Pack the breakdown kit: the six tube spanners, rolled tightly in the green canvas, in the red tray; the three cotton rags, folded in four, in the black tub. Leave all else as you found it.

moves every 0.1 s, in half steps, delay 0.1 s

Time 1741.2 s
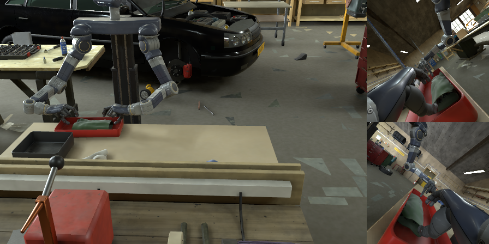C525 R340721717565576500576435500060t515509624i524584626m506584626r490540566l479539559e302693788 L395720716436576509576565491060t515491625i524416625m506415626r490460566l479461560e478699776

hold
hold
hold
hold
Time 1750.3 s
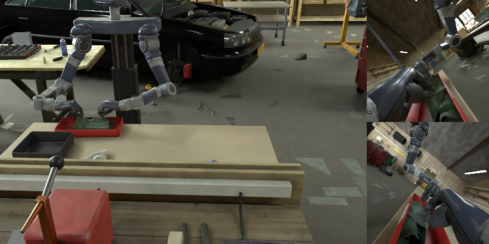C525 R352717723565576501576435501000t515538625i523548625m508548626r490540563l479539558e308698793 L382716723436577508576564490000t515459626i524451625m507451627r490460566l479461560e474701778

R496502502r500500497l501501498 L506502503t503473486i495513494m498514491l501500497
R497502503r500500497l500500498 L506502503t502474487i496513494r500500497l501499497
R497502503r500500497l500500498 L504504501i497514494m498513492r500500497
R496502502l500500498 L504504501l500500498
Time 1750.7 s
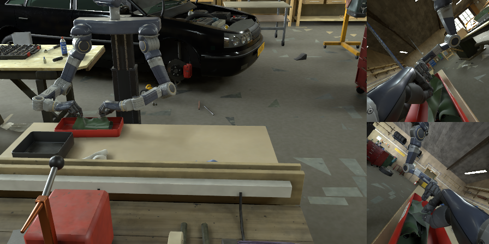C525 R351718723565576501576435501000t515539625i523548625m508548626r490540560l479540555e308698793 L383717723436577508576564490000t515456624i525452625m505453625r491460562l479460556e474701778

R496502502r500501497l500501498 L504502501t502478489i494510495r499500497l500500498
R499502501l500501498 L504502501l500500498
R499502501 L506502503i495510495r500499497l500499498
R496502502r499501499l500501499 L506502503t501497499i499502499m500499499r500499498l500499498
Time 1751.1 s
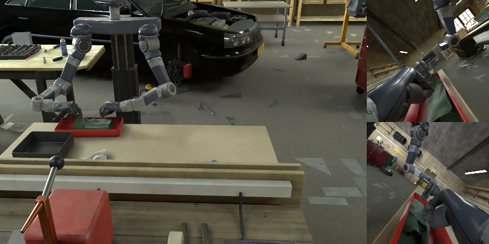C525 R350718723565576501576435501000t515539625i523548625m508548626r490541557l479541552e307697793 L384718723436577508576564490000t515453623i524451625m505454625r490460559l479460553e474701779

R496502502l500501499 L504502501t501496499r500499500l500499500
R497502503r500502499 L504502501t501494498m500501498l500500501
R497502503 L504502501t501493497m500502498r500499498l500499499
R496502502 L506502503t500499499i499502499m500500499
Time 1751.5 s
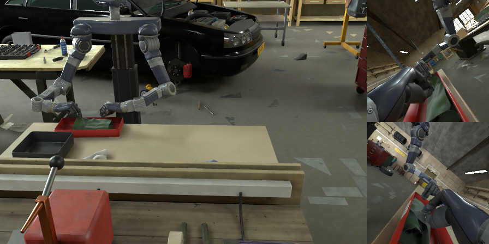C525 R349719723565576501576435501000t515539625i523548625m508548626r490542556l478542551e307697793 L385719723436577508576564490000t515453623i525449626m506451625r490459558l478459553e474701779

R497502500 L507502501t500502500i500501500m500499501r500499500l501500500
R499502501 L504502501t500501500r500500503l501501502
L504502501m499500500l501501503
Lt500501499m499499500r500501502l500501502
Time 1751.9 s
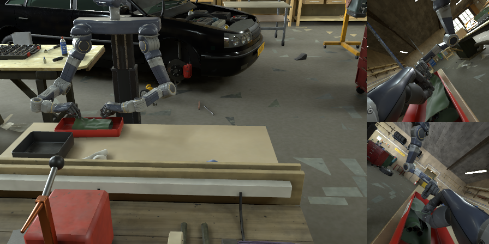C525 R349720723565576501576435501000t515539625i523548625m508548626r490543556l478542551e307697793 L386719723436577508576564490000t516454623i525449626m505451625r490458559l479459554e474701779

Lr500501502l500501502
Lt501500499
Lt501500500
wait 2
L503498500t501501500i500499500m500498501
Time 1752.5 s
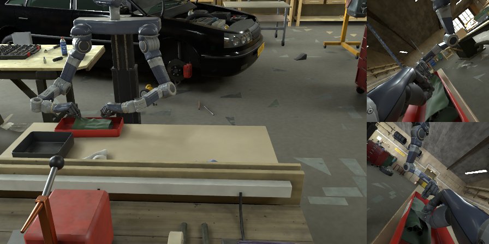C525 R349720723565576501576435501000t515539625i523548625m508548626r490543556l478542551e307697793 L386719723436577508576564490000t515455622i525449626m504451625r490459561l479460555e474701779

L504500498t500512502i502490502m501488503r500500501l500500501
L504500498t500529502i502474502m500477502r500501503l501501502
L506500497t501535501i501465501m500471501r500502503l501501503
L508500497t500525499i500475498m500478499r500501503
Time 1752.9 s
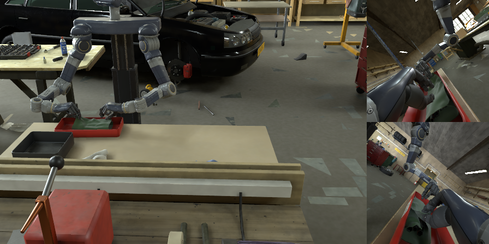C525 R349720723565576501576435501000t515539625i523548625m508548626r490543556l478542551e307697793 L387720722436577508576564490036t516480625i527427628m505429627r490460564l479461557e474701779

L508500497t500512499i498487497m501486498l500500502
L508498497m501494499
L506498497i498499499r500499501e508496494
L507500495e508496494
